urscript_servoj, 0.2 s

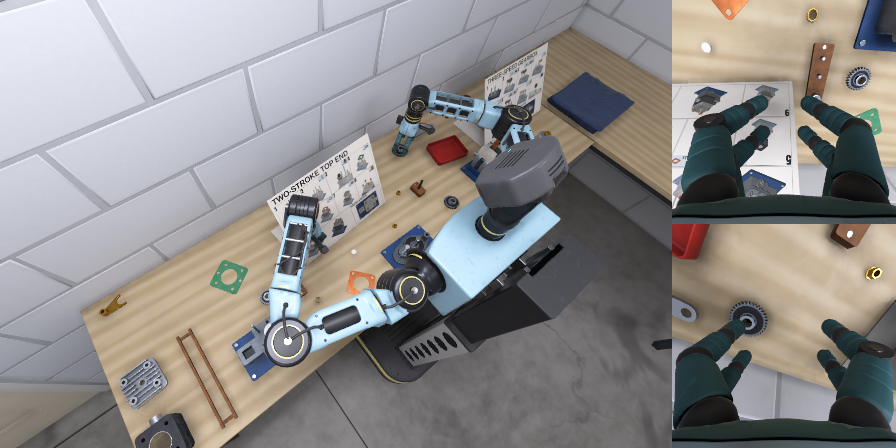R joints 81 51 -83 89 -95 90 102, 521 -265 118, 0 0 -100, -44 90 0, 75, tips 19 -46 131, 19 45 131, -19 46 131, -19 -45 131. L joints 111 84 -105 130 96 -93 -41, 361 308 182, 0 0 -100, -6 100 0, 31, tips 18 24 131, 19 -23 131, -19 -24 131, -19 24 131. Torso joints 660. Base. Camera 20 501 1068, 35 -31 -88, -60 -80 4
servoj([1.4160, 0.8885, -1.4459, 1.5582, -1.6655, 1.5721, 1.7835]) # right
rq_move(83) # right
set_thumb([0.019, -0.046, 0.131]) # right
set_index([0.019, 0.045, 0.131]) # right
set_middle([-0.019, 0.046, 0.131]) # right
set_ring([-0.019, -0.045, 0.131]) # right
servoj([1.9419, 1.4598, -1.8278, 2.2639, 1.6671, -1.6301, -0.7140]) # left
rq_move(184) # left
set_thumb([0.018, 0.024, 0.131]) # left
set_index([0.019, -0.023, 0.131]) # left
set_middle([-0.019, -0.024, 0.131]) # left
set_ring([-0.019, 0.024, 0.131]) # left
set_torso([0.660])
set_base([0.000, 0.000, 0.0000])

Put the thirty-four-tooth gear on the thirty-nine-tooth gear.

servoj([1.3848, 0.8547, -1.4480, 1.3640, -1.6918, 1.5251, 1.9364]) # right
rq_move(82) # right
set_index([0.019, 0.046, 0.131]) # right
set_ring([-0.019, -0.046, 0.131]) # right
rq_move(183) # left
set_index([0.019, -0.024, 0.131]) # left
